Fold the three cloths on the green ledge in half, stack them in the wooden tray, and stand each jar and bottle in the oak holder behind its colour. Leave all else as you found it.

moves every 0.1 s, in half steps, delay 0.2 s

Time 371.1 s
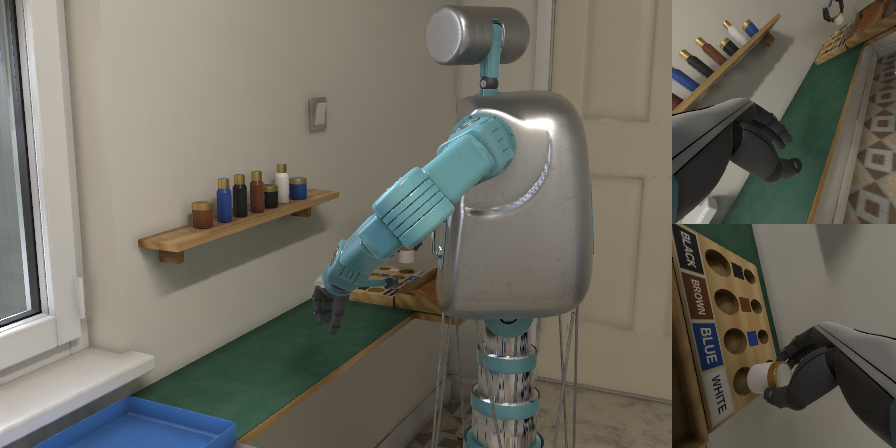C512 R550644831499593537400500498037t515520624i521572625m505572625e620548796 L494633637490597524536526410026t515473624i521433625m504432625e525557544

R500510500
hold
hold
hold
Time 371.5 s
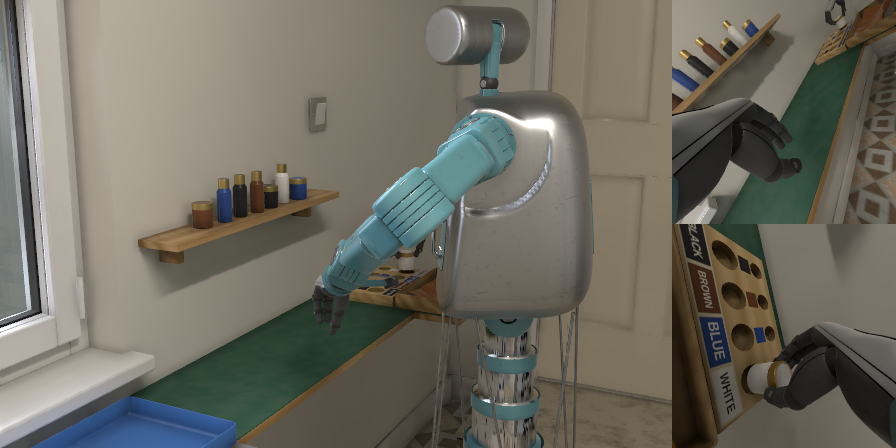C512 R551648832499593537400500498037t515520624i521572625m505572625e620550796 L494633637490597524536526410026t515473624i521433625m504432625e525557544

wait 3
Re496490504
hold
R500500500
hold
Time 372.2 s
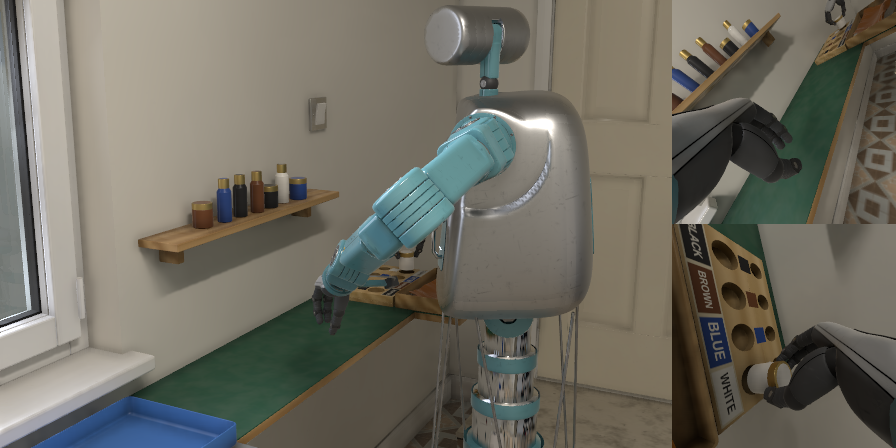C512 R551648832500593537400500498037t515520624i521572625m505572625e619549797 L494633637490597524536526410026t515473624i521433625m504432625e525557544

Re493494504
hold
hold
Re493494504 Le499500499
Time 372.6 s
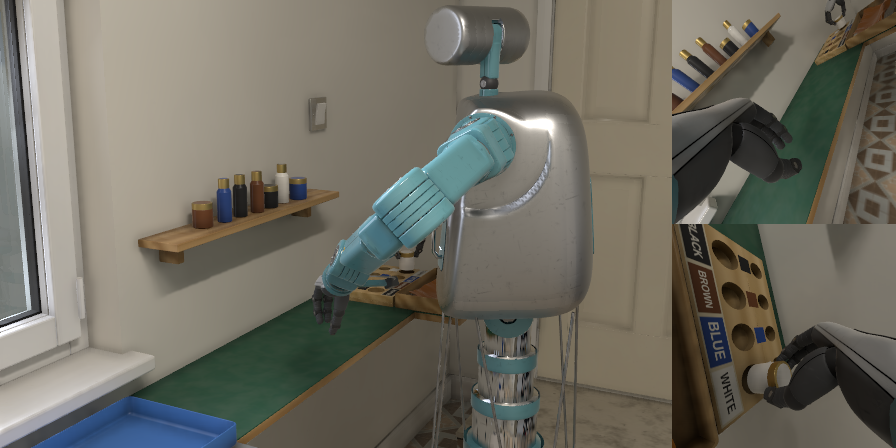C512 R551648832499593537400500498037t515520624i521572625m505572625e618549797 L494633637490597524536526410026t515473624i521433625m504432625e525557545

hold
hold
Re493494504
hold
